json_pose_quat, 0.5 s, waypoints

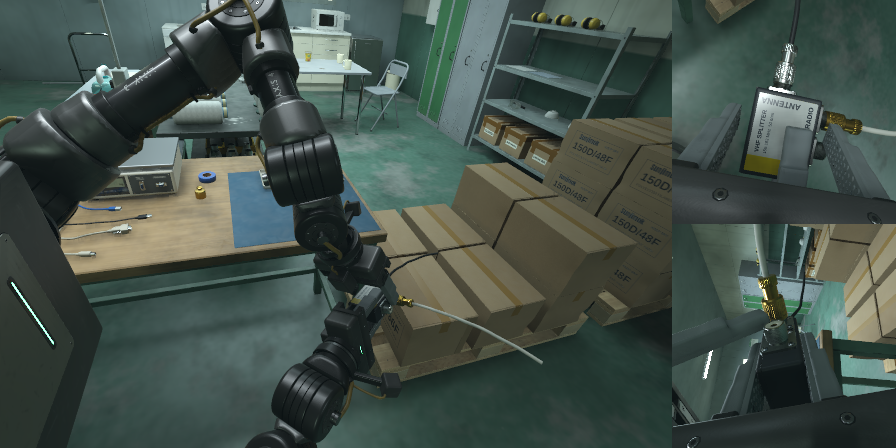R 556 139 141, 76 65 -2, 21 -27 -94, 30. L 551 157 154, 52 1 -86, 58 -74 34, 72. Camera 335 -206 587, 29 77 -58, 95 -30 8
{"right": {"position": [0.556, 0.139, 0.141], "rotation": [0.576, -0.691, 0.181, -0.397], "gripper": 0.030}, "left": {"position": [0.551, 0.157, 0.154], "rotation": [0.092, 0.897, 0.351, 0.252], "gripper": 0.072}}

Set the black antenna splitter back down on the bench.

{"right": {"position": [0.556, 0.139, 0.142], "rotation": [0.577, -0.690, 0.181, -0.398], "gripper": 0.000}, "left": {"position": [0.551, 0.156, 0.154], "gripper": 0.046}}
